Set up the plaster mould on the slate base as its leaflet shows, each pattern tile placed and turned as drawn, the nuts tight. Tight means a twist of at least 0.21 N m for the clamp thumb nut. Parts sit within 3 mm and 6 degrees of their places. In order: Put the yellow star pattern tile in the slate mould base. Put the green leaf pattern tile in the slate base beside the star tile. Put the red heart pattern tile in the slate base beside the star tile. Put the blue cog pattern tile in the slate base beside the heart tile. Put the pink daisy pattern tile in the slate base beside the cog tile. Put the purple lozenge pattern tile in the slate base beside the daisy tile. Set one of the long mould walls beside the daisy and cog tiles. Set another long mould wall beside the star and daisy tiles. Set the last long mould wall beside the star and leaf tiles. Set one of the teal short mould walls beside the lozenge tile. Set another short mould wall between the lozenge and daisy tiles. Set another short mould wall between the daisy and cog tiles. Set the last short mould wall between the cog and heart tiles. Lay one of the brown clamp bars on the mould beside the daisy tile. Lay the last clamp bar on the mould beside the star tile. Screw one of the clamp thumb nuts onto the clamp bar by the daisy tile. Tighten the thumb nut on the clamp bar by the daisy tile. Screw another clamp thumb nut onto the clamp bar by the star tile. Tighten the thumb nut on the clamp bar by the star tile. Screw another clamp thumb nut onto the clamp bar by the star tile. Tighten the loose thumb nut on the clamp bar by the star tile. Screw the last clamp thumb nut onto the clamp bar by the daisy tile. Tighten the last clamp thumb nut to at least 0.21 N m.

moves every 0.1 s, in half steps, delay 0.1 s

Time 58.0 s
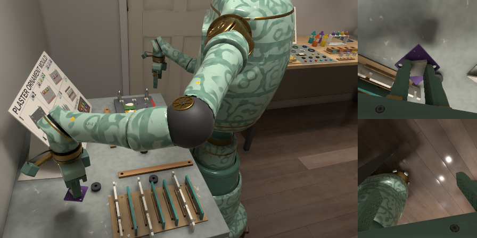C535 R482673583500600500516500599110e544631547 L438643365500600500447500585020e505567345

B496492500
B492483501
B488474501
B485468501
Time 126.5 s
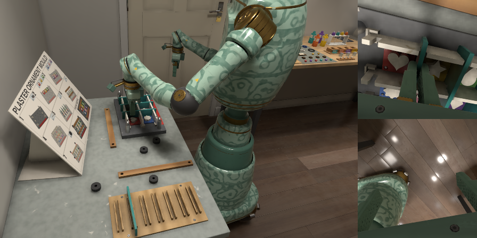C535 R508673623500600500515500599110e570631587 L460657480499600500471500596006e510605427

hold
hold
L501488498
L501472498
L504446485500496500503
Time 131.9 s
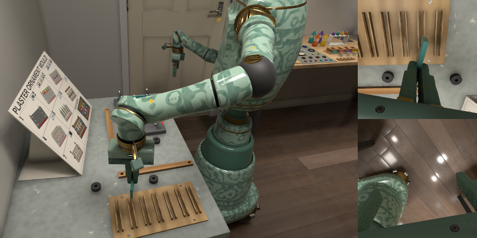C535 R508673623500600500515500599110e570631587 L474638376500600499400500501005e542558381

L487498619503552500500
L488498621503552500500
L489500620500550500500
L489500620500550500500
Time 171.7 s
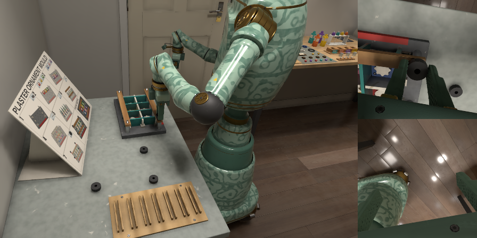C535 R508673623500600500515500599110e570631587 L489648465500600500512500401028e523594401

L500504500502620501500
L500504500500620500500
L500504500501618498500e505508504
L500504500501618498500
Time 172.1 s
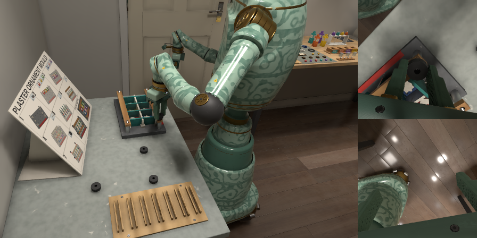C535 R508673623500600500515500599110e570631587 L489648465500600500430500428028e523595401

L500504500500620500500
L502504501503618500500
L502504501501620498500
L502504501500620500500e506510505
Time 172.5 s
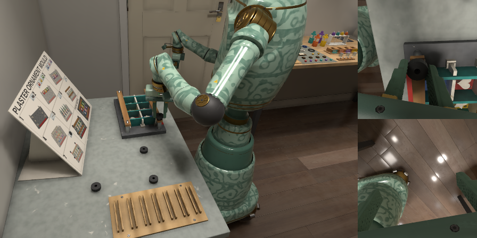C535 R508673623500600500515500599110e570631587 L489648465500600500400500508028e524595401

L502504501500618500500
L502504501501620498500
L502504501501618498500
L502504501501620498500e506510502
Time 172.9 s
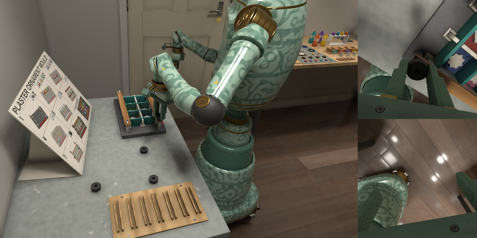C535 R508673623500600500515500599110e570631587 L489648465500600500444500583028e524596402

L503504500501618498500
L503504500502620501500
L503504500502620501500
L503504500501618498500e505510504
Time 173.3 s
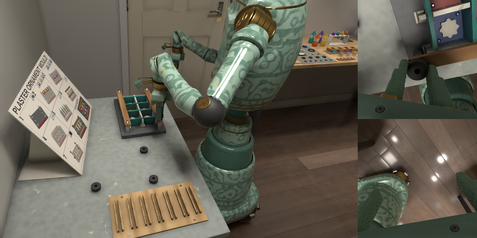C535 R508673623500600500515500599110e570631587 L489648465499600500528501596028e525597402

L503504500501620498500
L503504500501620498500
L501504498501612498500
L501504498501584498500e506508505
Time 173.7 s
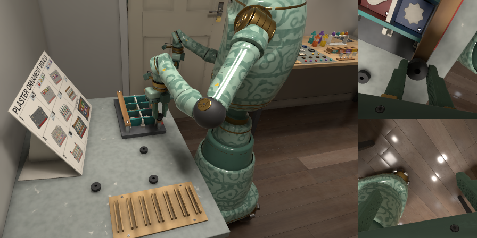C535 R508673623500600500515500599110e570631587 L489648465499600500592501540028e525598402

L501504498500550500511
L501504498500524500500
hold
hold
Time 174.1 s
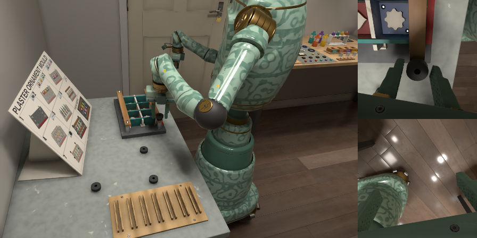C535 R508673623500600500515500599110e570631587 L489649465499600500600501507039e527600403

L502498501500492500500
L500498500500450500500
L500498500498406499500
L500498500498386499500
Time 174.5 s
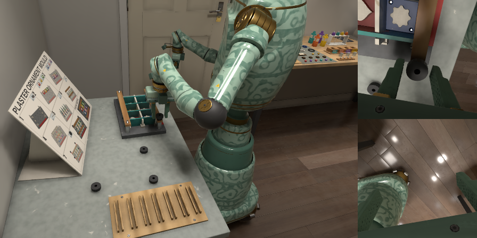C535 R508673623500600500515500599110e570631587 L489649465499600500595501532039e526599403

L500498500500382500500e498498499
L501500498500382500500
L501500498500382500500
L500500500499384502500
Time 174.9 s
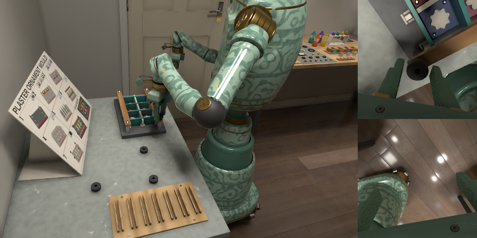C535 R508673623500600500515500599110e570631587 L489649465500600500535500593039e525598402

L502500501500382500500e499498502
L500498500500382500500
L500498500498382499500
L500500500498382499500
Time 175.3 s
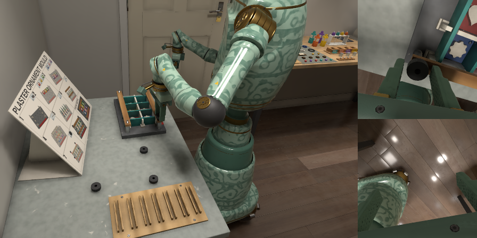C535 R508673623500600500515500599110e570631587 L489649465500600500450500587039e525597402

L500500500500382500500e500500500
L500498500500384500500
L502500501498384499500
L500500500498384499500
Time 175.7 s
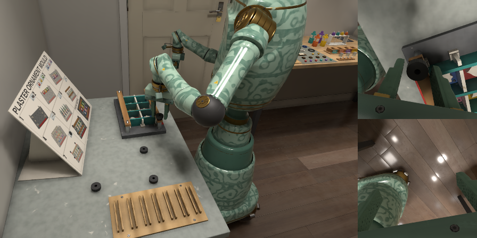C535 R508673623500600500515500599110e570631587 L489649465500600500401500516039e524596402

L500500500500382500500e501498498
L501498498500382500500
L503498500500382500500
L502500501498382499500
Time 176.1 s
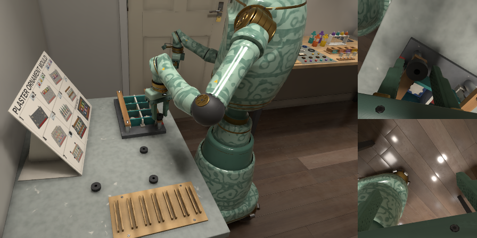C535 R508673623500600500515500599110e570631587 L489649465500600500425500434039e524595401

L500500500498382499500e499500502
L500500500500382500500
L502500501500382500500
L500498500500382500500
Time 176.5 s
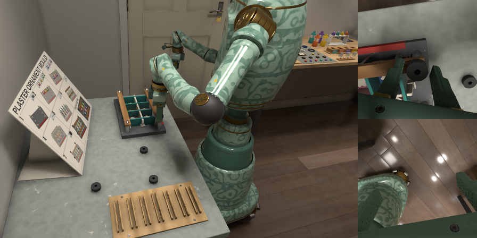C535 R508673623500600500515500599110e570631587 L489649465500600500505500400039e523594401

L500498500500392500461
L500498500500434500500
L501500498500476500500
hold
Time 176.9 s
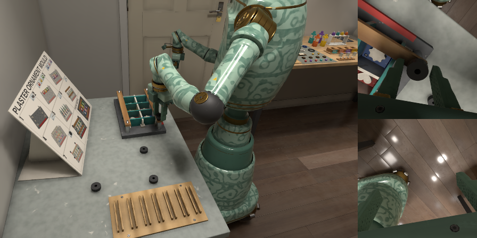C535 R508673623500600500515500599110e570631587 L489649465500600500563500422039e523593401

L502500501
hold
hold
hold
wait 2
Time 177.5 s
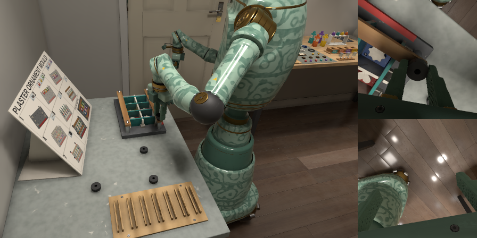C535 R508673623500600500515500599110e570631587 L489649465500600500563500422028e523593400

L502498501500548500500e503508502
L502498501500596500500
L502498501500614500500
L502498501500616500500
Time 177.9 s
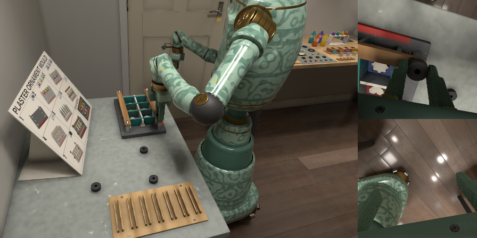C535 R508673623500600500515500599110e570631587 L489649465500600500522500402028e523594401

L503498500500614500500e504506501
L503498500501614498500
L503498500501616498500
L503498500503616500500
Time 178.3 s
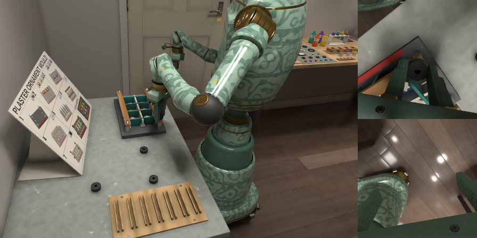C535 R508673623500600500515500599110e570631587 L489649465500600500440500420028e523595401

L501498498503616500500
L501498498501614498500e505506504
L501498498500614500500
L501498498500614500500
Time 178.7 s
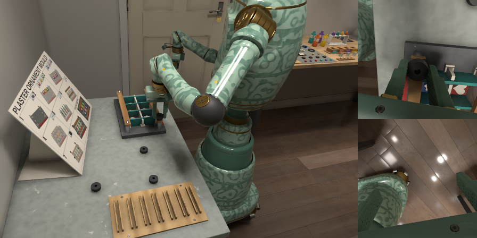C535 R508673623500600500515500599110e570631587 L489649465500600500400500494028e524596401

L501498498500614500500
L500498500500616500500e502506501
L500498500500616500500
L500498500500614500500
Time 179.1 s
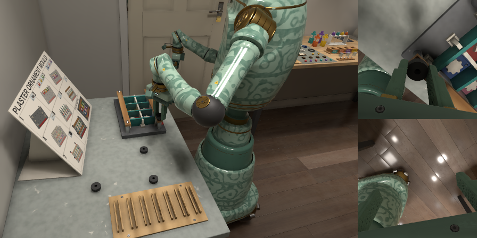C535 R508673623500600500515500599110e570631587 L489649465500600500431500572028e524597402

L500498500500614500500
L500498500501616498500e504506501
L500498500501614498500
L500498500502614501500
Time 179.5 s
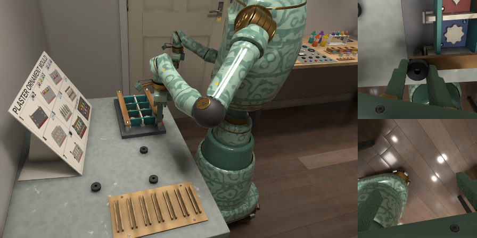C535 R508673623500600500515500599110e570631587 L489649465500600500510500599028e525597402

L500498500502616501500
L500498500500614500500e506506502
L500498500502614501500
L500498500503610500500
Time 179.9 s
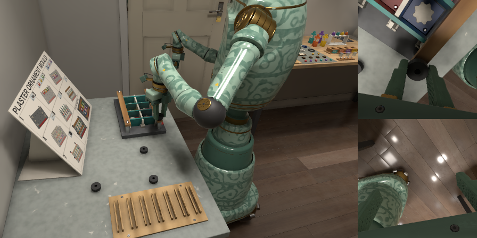C535 R508673623500600500515500599110e570631587 L489649465500600499583501556028e525598403

L500498500501580498500
L500498500500548500511
L502498501500522500500
hold
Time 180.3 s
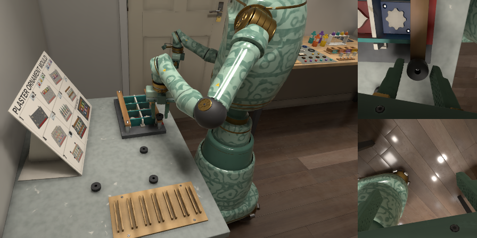C535 R508673623500600500515500599110e570631587 L489649465499600500600501508039e526599403

hold
L500500500501490498500
L500500500501450498500e502504501
L500500500500406500500
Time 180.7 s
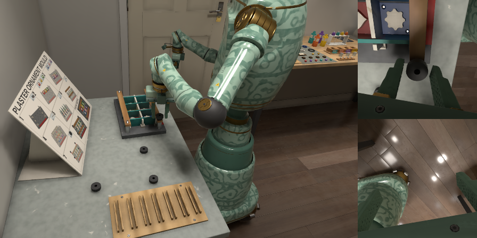C535 R508673623500600500515500599110e570631587 L489649465500600500599500514039e526598403

L501500498497386500500
L501498498498384499500
L500500500500382500500e498498499
L500500500500382500500
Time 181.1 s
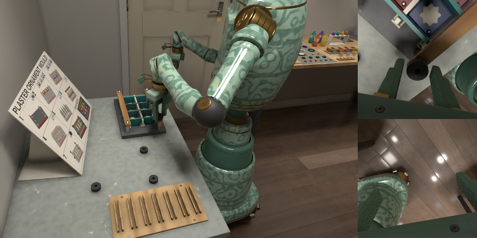C535 R508673623500600500515500599110e570631587 L489649465500600500555500583039e525598402

L502498501500382500500
L500498500497380500500e497498500
L501500498498384499500
L503500500500382500500
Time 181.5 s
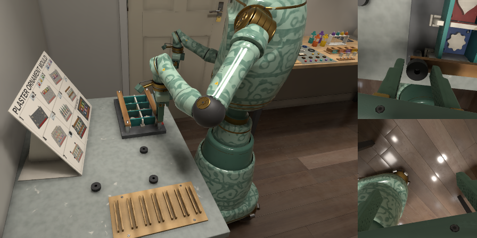C535 R508673623500600500515500599110e570631587 L489649465500600500470500595039e525597402

L500500500499382502500
L500500500498384499500e497500500
L500498500498382499500
L502498501500384500500
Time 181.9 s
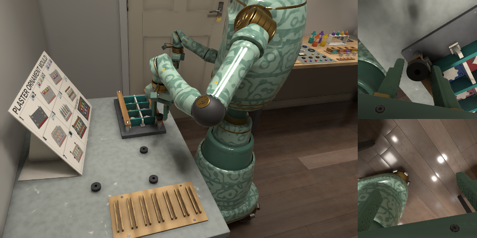C535 R508673623500600500515500599110e570631587 L489649465500600500407500537039e524596402

L500498500500384500500
L500500500500384500500e500500500
L500500500500382500500
L502500501500382500500
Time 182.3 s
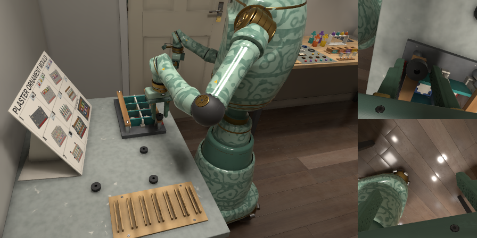C535 R508673623500600500515500599110e570631587 L489649465500600500412500452039e524595401

L503500500498382499500
L501498498498384499500e500500500
L500498500500382500500
L500500500500382500500
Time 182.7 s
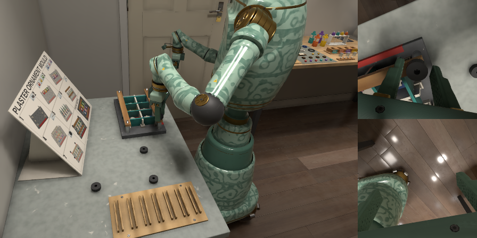C535 R508673623500600500515500599110e570631587 L489649465500600500482500402039e523595401

L500500500500382500500
L500498500500390500461
L500498500500432500500
L502500501500476500500
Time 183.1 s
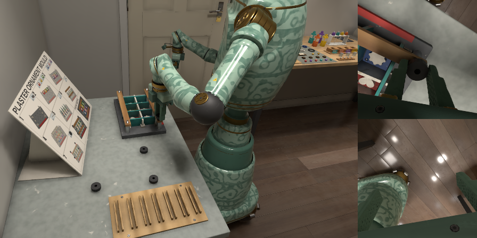C535 R508673623500600500515500599110e570631587 L489649465500600500560500420028e523594401

hold
hold
hold
L502500501500548500500e503506502
L502500501500596500500
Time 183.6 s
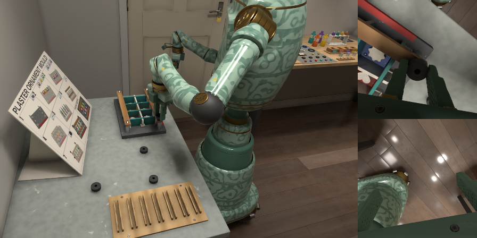C535 R508673623500600500515500599110e570631587 L489649465500600500559500420028e523594401

L502500501500614500500
L502500501500616500500
L502500501500614500500e504508501
L503500500501616498500
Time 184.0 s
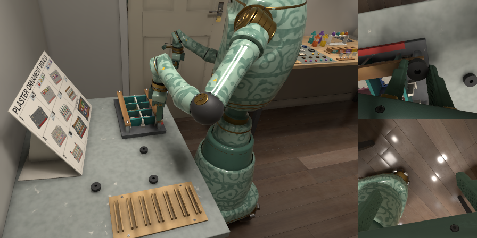C535 R508673623500600500515500599110e570631587 L489649465500600500480500402028e523594401

L503500500501618498500
L503500500501616498500
L500500500501616498500e504506501
L500500500501614498500
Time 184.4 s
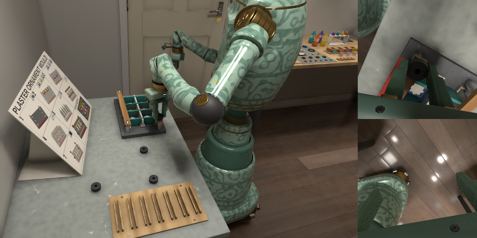C535 R508673623500600500515500599110e570631587 L489649465500600500412500453028e523595401

L501500498501614498500
L501500498501616498500
L501500498501616498500e504506501
L501500498501614498500
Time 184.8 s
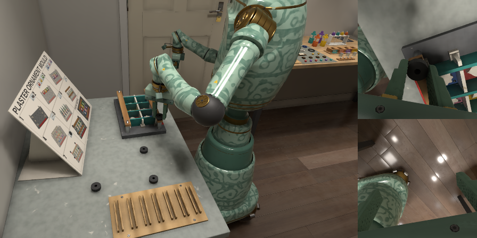C535 R508673623500600500515500599110e570631587 L489649465500600500407500537028e524596402

L500500500500614500500
L500500500500614500500
L500500500500614500500e504506501
L500500500500616500500
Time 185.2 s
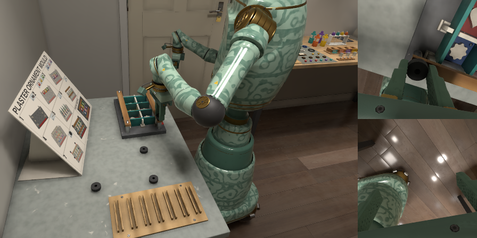C535 R508673623500600500515500599110e570631587 L489649465500600500467500594028e524597402

L500500500500616500500
L500500500501616498500e506506502
L500500500501616498500
L500500500503616500500
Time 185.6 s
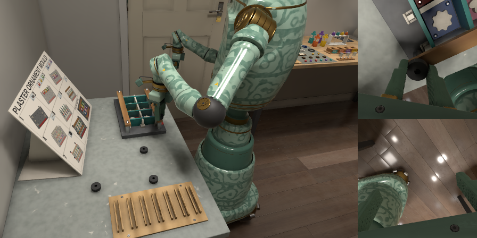C535 R508673623500600500515500599110e570631587 L489649465500600499551501586028e525598402

L500500500503616500500
L500500500501608498500e504506501
L500500500501578498500
L500500500501546498511
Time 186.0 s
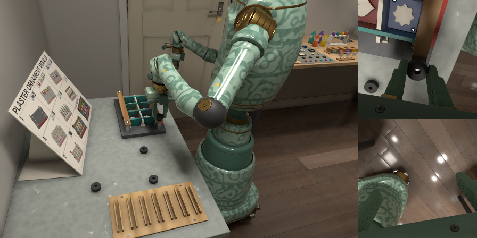C535 R508673623500600500515500599110e570631587 L489649465499600500598501522028e526599403

L500500500501522498500
hold
L502498501
L502498501500492500500
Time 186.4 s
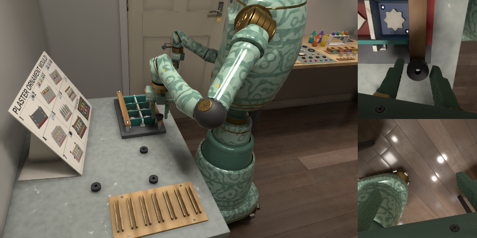C535 R508673623500600500515500599110e570631587 L489649465500600500600500507039e526599403

L500500500500452500500
L500500500500408500500
L500498500500386500500e498500499
L503498500500380500500
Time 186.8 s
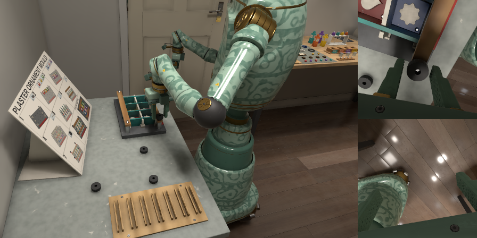C535 R508673623500600500515500599110e570631587 L489649465500600500586500551039e526598402

L503500500498382499500
L500500500497384500500
L500500500497382500500e499500502
L500498500500382500500
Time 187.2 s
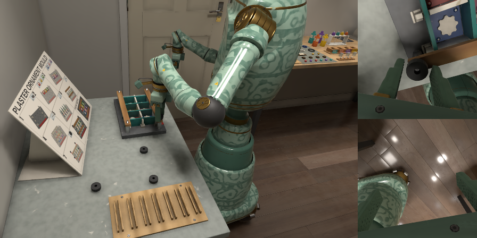C535 R508673623500600500515500599110e570631587 L489649465500600499514501599039e525597402

L501500498500382500500
L500500500500382500500
L500500500500382500500e499500502
L502498501498382499500
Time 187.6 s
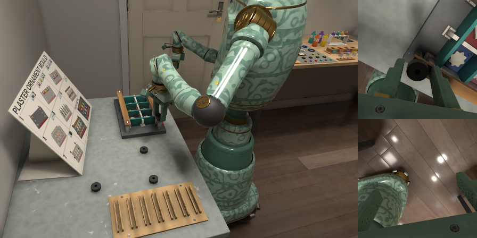C535 R508673623500600500515500599110e570631587 L489649465500600500432500574039e525597402

L503498500498382499500
L500500500500382500500
L500500500500382500500
L500498500498384499500e499500502
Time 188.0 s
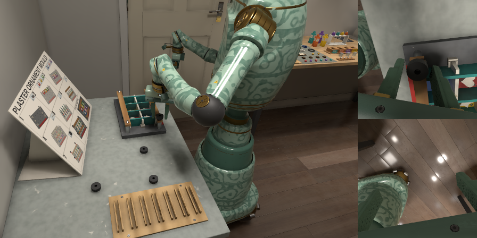C535 R508673623500600500515500599110e570631587 L489649465500600500400500494039e524596401

L500498500498382499500
L502500501500382500500
L500500500500382500500
L500500500500384500500e500500500
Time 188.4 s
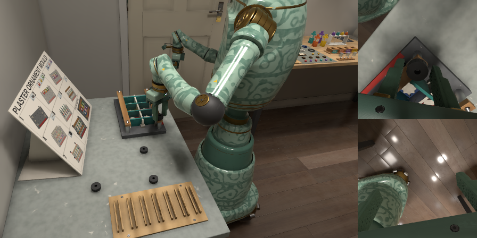C535 R508673623500600500515500599110e570631587 L489649465500600500442500419039e524595401

L501500498498382499500
L503498500498382499500
L500498500500382500500
L500498500499390502461e501500498
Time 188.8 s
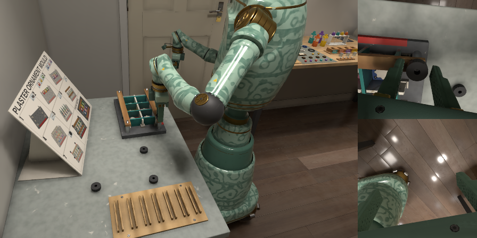C535 R508673623500600500515500599110e570631587 L489649465500600500526500403039e523594401

L500500500500432500500
L502500501500476500500
hold
hold
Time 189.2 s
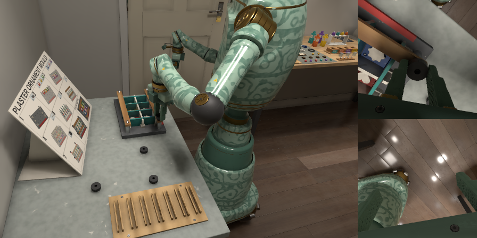C535 R508673623500600500515500599110e570631587 L489649465500600500563500423028e523594401

hold
L502500501500548500500
L502500501500596500500
L502500501500616500500
L502500501501616498500e503506502
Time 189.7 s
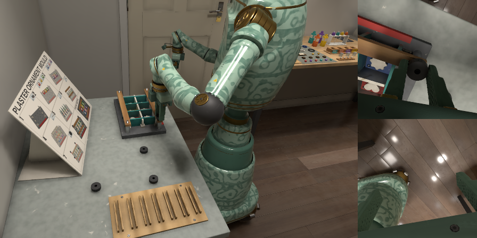C535 R508673623500600500515500599110e570631587 L489649465500600500533500405028e523594401

L502500501501616498500
L502500501500616500500
L502500501501616498500
L500500500501614498500e504506501
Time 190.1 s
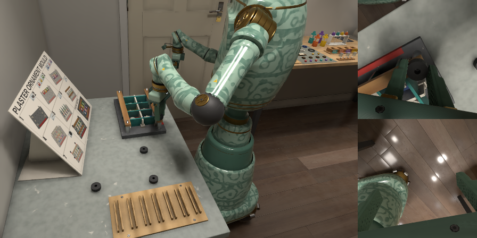C535 R508673623500600500515500599110e570631587 L489649465500600500449500414028e524595401

L500500500503616500500
L500500500501614498500
L500500500500614500500
L500500500500614500500e503506502
